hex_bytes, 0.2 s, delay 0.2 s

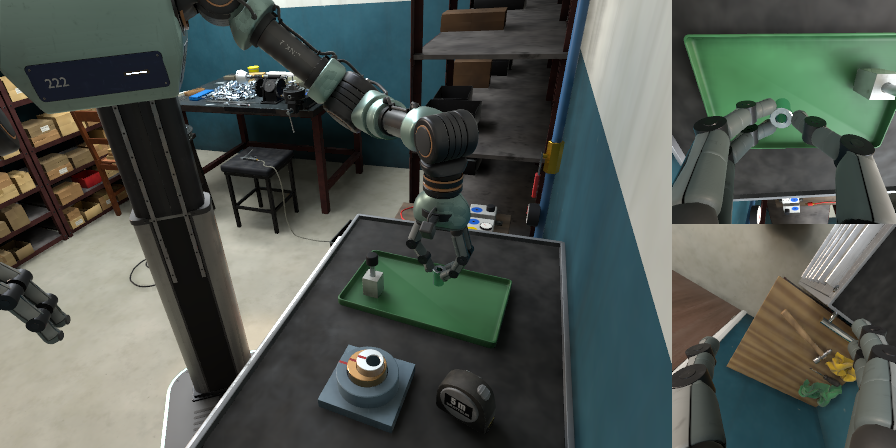R -374 278 296, 0 100 0, 97 0 23, 126, tips 0 -75 146, 12 74 147, -12 74 147. L 141 459 598, 0 100 0, -86 0 51, 13, tips 0 15 145, 12 -15 146, -12 -15 146. Base. Camera 538, -4 51 86, 100 8 0

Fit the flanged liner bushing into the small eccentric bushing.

7FC7FE802800800800000800800800800800800800800800A1D8267B3800800800FFF800800800800800800800800800800800800
